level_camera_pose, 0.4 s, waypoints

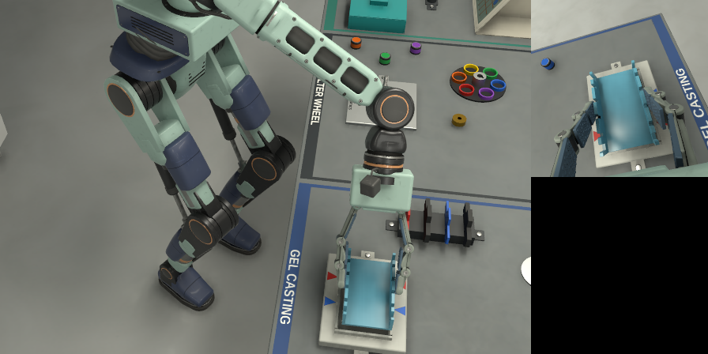R 170 982 687, -8 79 -61, -99 0 13, 79. Base. Camera 1850, 0 73 68, 100 0 0
R543745422492579439401500513079 B500500500

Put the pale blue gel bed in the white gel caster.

R541747422491579439401500514074
